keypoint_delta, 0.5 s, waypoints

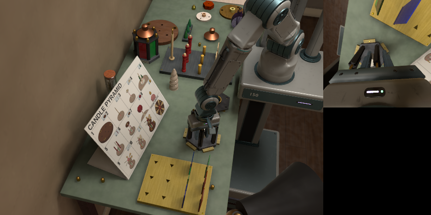R 152 1053 760, 0 100 1, -96 0 -28, 32. Base. Camera 1145, 0 76 65, 100 0 0

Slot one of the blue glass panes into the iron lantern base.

R500450500500500500500500500 B500500500
